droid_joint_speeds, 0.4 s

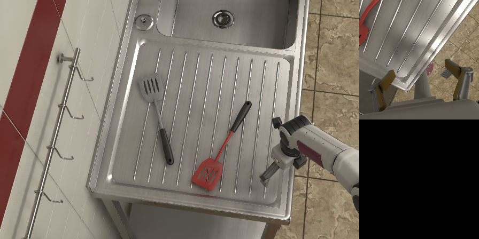R joints 8 16 117 0 47 -8, 435 -57 51, 0 0 -100, 0 -100 0, 144. Camera 80 505 1761, 36 -21 -91, -58 -81 -4

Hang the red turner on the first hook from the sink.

[-0.05, -0.04, -0.04, -0.07, 0.01, 0.22, 0.28]
